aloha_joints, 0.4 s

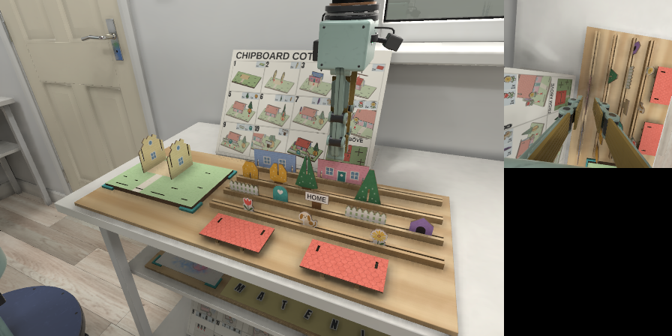R joints 60 54 70 0 57 28, 508 -836 107, 0 2 -100, -100 -2 0, 28. Torso joints 18. Base. Camera -94 -961 382, 77 43 -47, 46 -89 -6
[1.054, 0.946, 1.216, 0.008, 0.997, 0.497, 0.16, 0.018, 0.000, 0.000, 0.000]

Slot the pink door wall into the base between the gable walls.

[1.058, 0.959, 1.204, 0.006, 0.978, 0.504, 0.16, 0.018, 0.000, 0.000, 0.000]
